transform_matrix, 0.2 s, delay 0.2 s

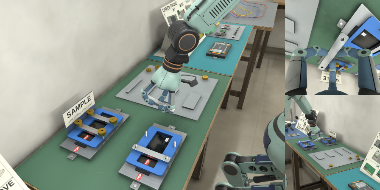R 402 229 85, 25 11 -96, -1 99 11, 25, tips 0 -22 132, 16 11 132, -17 10 132. Base. Camera 137 805 554, 40 -73 -56, -88 -47 -2
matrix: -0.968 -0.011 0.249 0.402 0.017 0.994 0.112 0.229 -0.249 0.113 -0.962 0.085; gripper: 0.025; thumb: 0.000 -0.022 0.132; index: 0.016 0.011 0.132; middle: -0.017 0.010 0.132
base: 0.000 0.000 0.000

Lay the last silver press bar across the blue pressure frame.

matrix: -0.999 -0.010 0.044 0.359 -0.008 0.999 0.039 0.307 -0.045 0.038 -0.998 0.071; gripper: 0.010; thumb: 0.000 -0.017 0.130; index: 0.015 0.008 0.130; middle: -0.016 0.007 0.130
